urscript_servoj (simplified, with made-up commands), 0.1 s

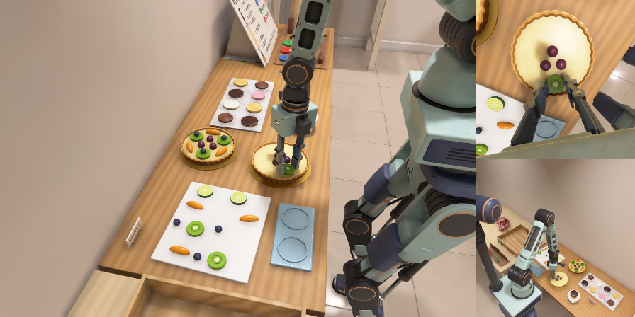R joints -13 41 -3 132 14 8 46, 358 55 49, -1 -1 -100, -76 -65 1, 35. Torso joints 427. Base. Camera 336 775 678, 16 -74 -65, -97 -22 1
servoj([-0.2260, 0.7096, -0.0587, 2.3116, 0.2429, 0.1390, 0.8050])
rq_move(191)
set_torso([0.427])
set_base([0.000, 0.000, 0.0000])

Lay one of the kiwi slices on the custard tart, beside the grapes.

servoj([-0.2125, 0.7150, -0.0456, 2.3193, 0.2442, 0.1125, 0.7998])
rq_move(168)
set_base([0.000, 0.000, -0.0001])
